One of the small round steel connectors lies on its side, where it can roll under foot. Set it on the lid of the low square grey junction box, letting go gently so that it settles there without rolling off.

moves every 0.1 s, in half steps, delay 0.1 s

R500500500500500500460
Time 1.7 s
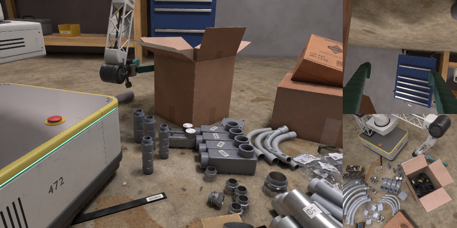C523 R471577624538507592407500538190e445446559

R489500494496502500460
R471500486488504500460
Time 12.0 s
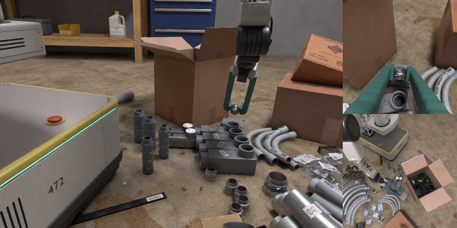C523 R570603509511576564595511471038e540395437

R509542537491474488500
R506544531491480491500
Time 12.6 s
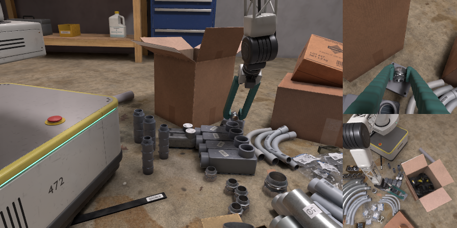C523 R573616518504581559600500493038e540405447

hold
hold
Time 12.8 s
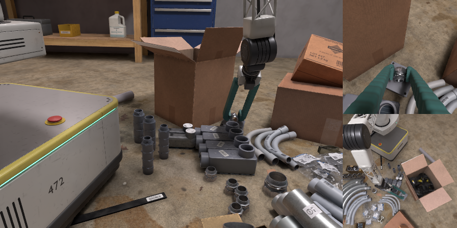C523 R572617519504581558600500493038e540406448

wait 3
R500498500
hold
hold
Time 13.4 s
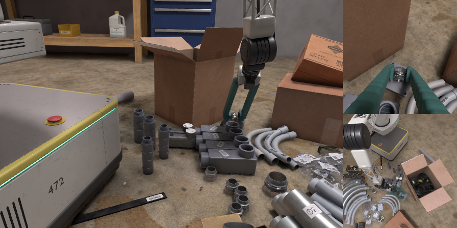C523 R572617519504581558600500493038e540406448

hold
R500500500
R500502500
R500506500
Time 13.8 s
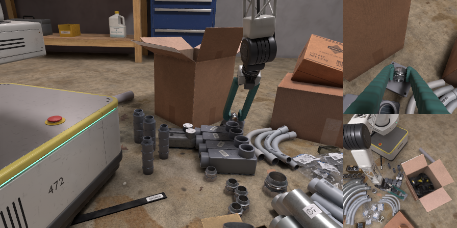C523 R572617519504581558600500493038e540406448

R500506500
R500504500
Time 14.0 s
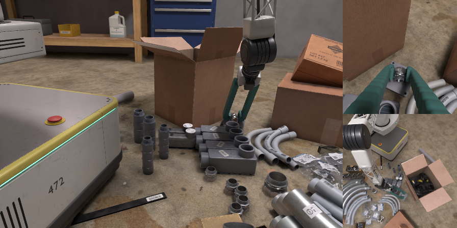C523 R572618519504581558600500493038e540406448

R500504500
R500504500
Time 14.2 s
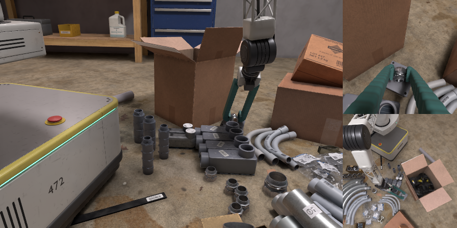C523 R572618519504581558600500493038e541407448

R500504500
R500500500
hold
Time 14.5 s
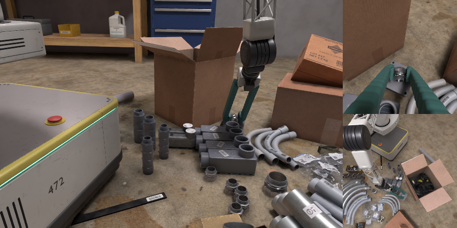C523 R572618519504581558600500493038e541407448

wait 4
R500500500500500500522
hold
hold
hold
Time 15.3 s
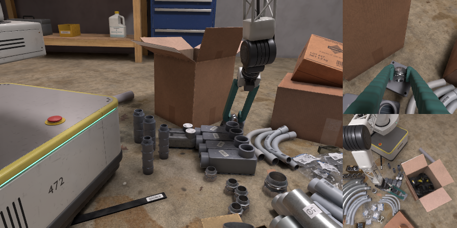C523 R573618519504581559600500493038e541407448

hold
hold
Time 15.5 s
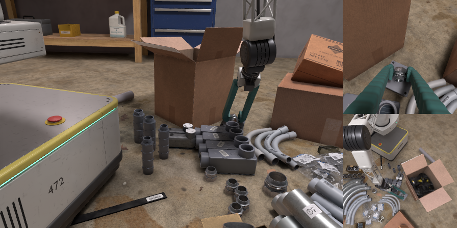C523 R573618519504581558600500493046e541407448

hold
hold
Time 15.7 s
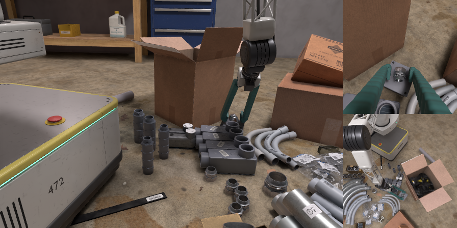C523 R573618519504581558600500493060e541407448

R499494497
R499476490
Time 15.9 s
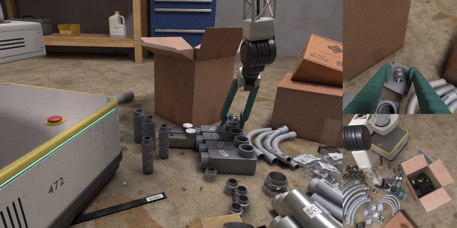C523 R572618519504581558600500493060e541407448

R499458481500500500510
R498440470
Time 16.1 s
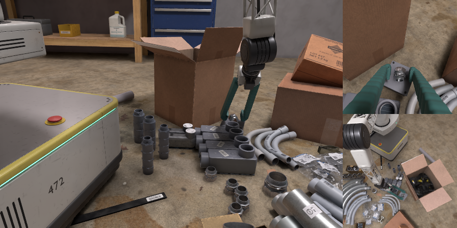C523 R572615517504581559600500493060e540406447

R497434460
R497428455
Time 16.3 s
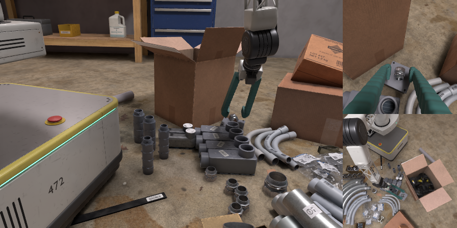C523 R572609514505581559600500493061e539400445

R494434456
R497444464
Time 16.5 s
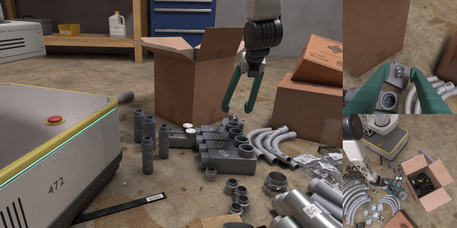C523 R572601509505581559600499493070e538392440

R499460472
R498482487
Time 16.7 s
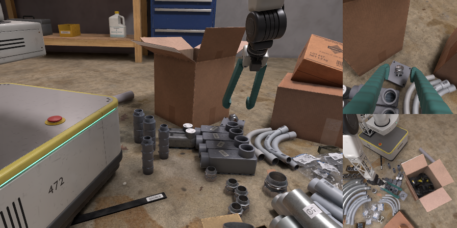C523 R572596505505581559600500493070e536386436

R497494496
hold
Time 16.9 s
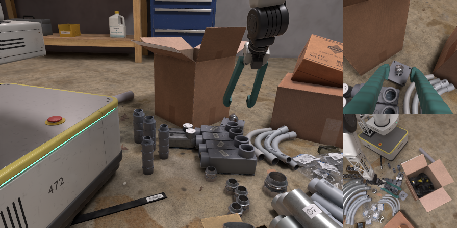C523 R571594504504581559600500493070e536384435

hold
hold
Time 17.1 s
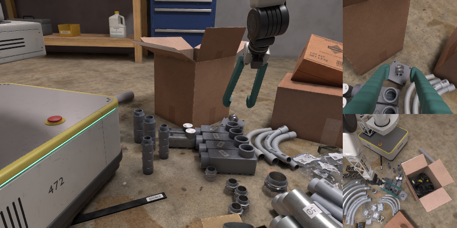C523 R571594504504581559600500493070e536384435

hold
hold
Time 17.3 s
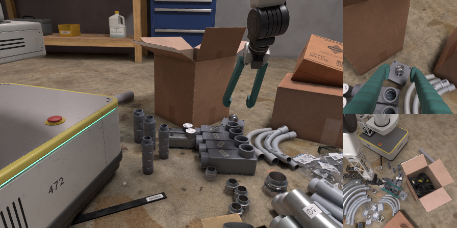C523 R571594504504581558600500493070e536384435

hold
hold
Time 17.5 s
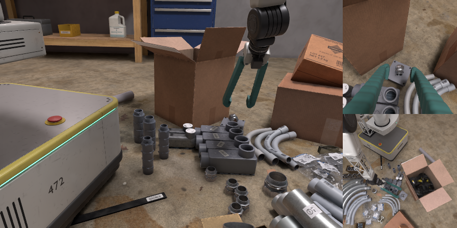C523 R571594504504581558600500493070e536384435

hold
hold
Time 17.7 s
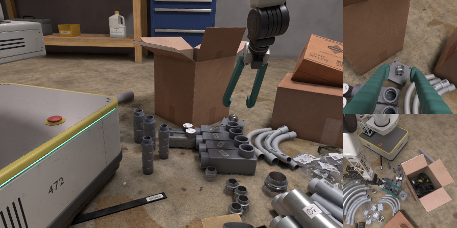C523 R571594504504581558600500493070e536384435

done
